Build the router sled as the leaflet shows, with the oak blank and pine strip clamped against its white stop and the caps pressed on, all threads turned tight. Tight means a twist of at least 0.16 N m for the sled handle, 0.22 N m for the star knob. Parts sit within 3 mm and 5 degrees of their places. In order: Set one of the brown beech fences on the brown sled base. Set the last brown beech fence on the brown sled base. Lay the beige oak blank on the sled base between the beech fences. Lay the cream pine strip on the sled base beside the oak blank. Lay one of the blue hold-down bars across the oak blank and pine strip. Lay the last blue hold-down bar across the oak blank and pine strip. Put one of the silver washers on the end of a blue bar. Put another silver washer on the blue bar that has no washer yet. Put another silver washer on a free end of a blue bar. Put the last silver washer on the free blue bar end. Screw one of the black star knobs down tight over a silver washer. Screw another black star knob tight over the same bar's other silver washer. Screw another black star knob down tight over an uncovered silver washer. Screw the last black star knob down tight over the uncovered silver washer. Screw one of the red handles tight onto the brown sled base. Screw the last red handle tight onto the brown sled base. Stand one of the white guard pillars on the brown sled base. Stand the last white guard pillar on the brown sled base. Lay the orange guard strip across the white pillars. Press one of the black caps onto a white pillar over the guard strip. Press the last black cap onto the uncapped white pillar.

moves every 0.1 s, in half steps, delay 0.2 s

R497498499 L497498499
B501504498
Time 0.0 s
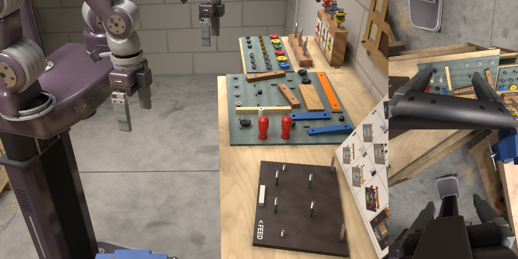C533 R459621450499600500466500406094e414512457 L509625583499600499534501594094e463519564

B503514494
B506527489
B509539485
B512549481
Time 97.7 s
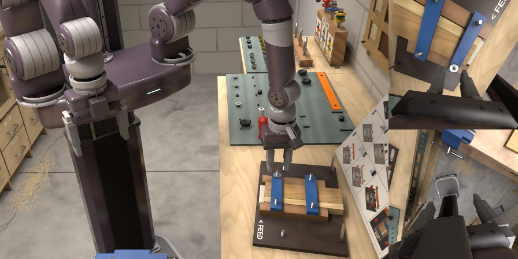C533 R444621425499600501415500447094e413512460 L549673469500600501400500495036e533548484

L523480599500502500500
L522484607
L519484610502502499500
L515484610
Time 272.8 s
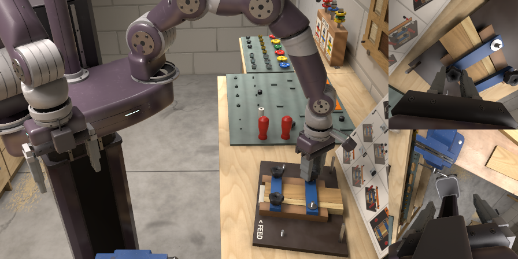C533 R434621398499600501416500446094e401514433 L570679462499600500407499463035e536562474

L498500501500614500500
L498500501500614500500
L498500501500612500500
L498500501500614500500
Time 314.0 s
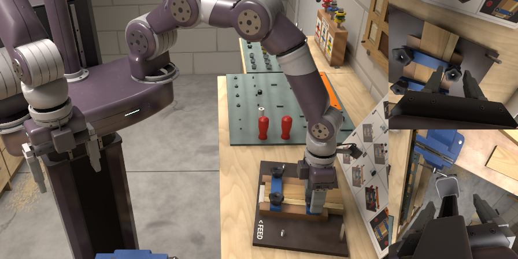C533 R434621398499600501416499445094e401514433 L565679435499600500520500402049e530565458

L496496502500386500500
L496496502500388500500
L498498501500388500500
L498498501500386500500
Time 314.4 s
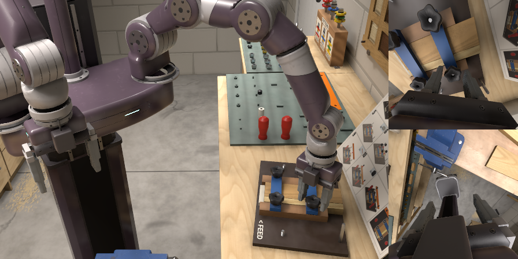C533 R435621398499600501416499445094e401514433 L565679435499600500587501450049e530565458

L498498501500386500500
L498498501500388500500
L498498501500388500500
L497498499500386500500
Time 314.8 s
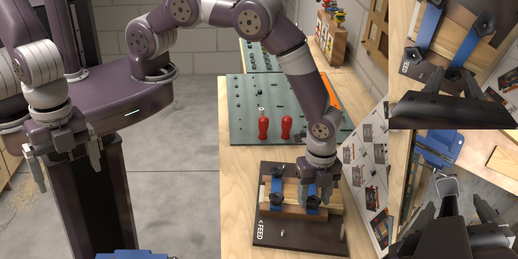C533 R435621398499600501416499445094e401514433 L565679435499600500595501533049e530565458

L497498499500388500500
L498498501500388500500
L498498501500388500500
L498498501500388500500
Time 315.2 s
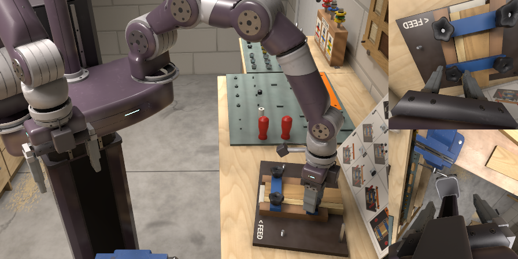C533 R434621398499600501416499445094e401514433 L565679435499600501537500593049e530565458

L498498501500388500500
L498498501501388497500
L498496501501388497500
L496496502500386500500
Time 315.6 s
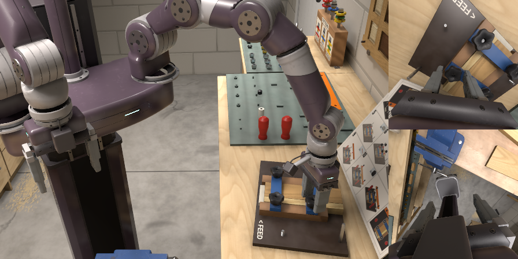C533 R434621398499600501416499445094e401514433 L565679435499600501454499589049e530566458

L496498502500388500500
L498498501499388498500
L497498499499388498500
L498498501500390500500
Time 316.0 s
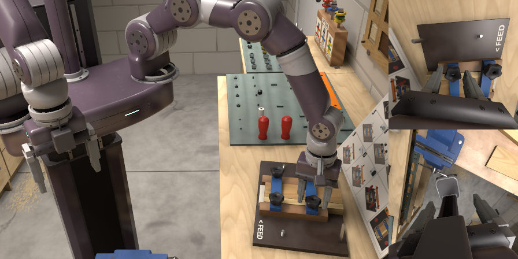C533 R434621398499600501416499445094e401514433 L565679435499600501403499523049e530565458

L498498501500406500500
L498496501499428498500
L497496499500460500500
L497498499500486500460
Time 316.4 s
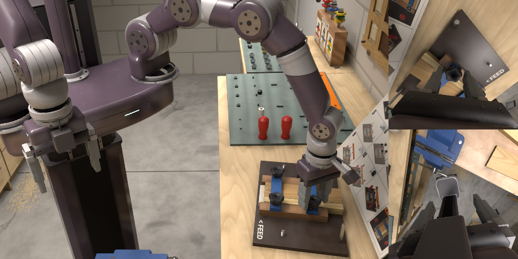C533 R435621398499600501416499445094e401514433 L565679435499600500413499451049e530565458

L498498501500498500460
L498498501500500500465
hold
hold
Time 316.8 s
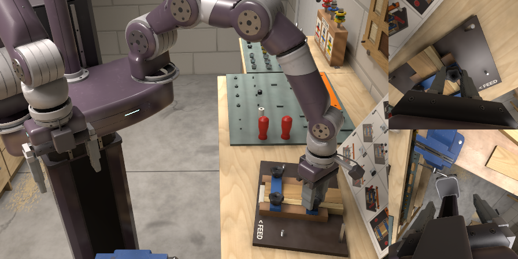C533 R434621398499600501416500445094e401514433 L565679435499600500420499440035e530565458

hold
L498500501500530500500
L498500501500562500500
L498500501500586500500
L498500501500604500500
L498500501500612500500
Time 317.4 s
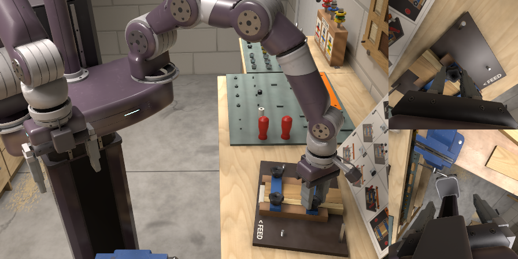C533 R434621398499600501416500445094e401514433 L565679435499600501405499467035e530566458

L498500501500612500500
L498500501500614500500
L498500501500614500500
L498500501500614500500
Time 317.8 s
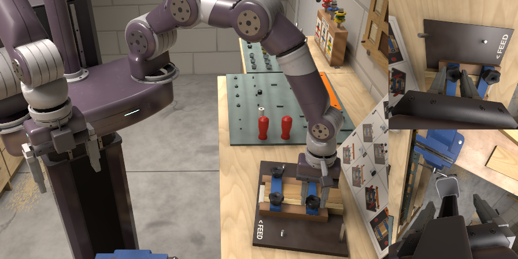C533 R434621398499600501416500445094e401514433 L565679435499600501412499548035e530566458

L498500501500614500500
L498500501500614500500
L498500501501614502500
L498500501501614502500
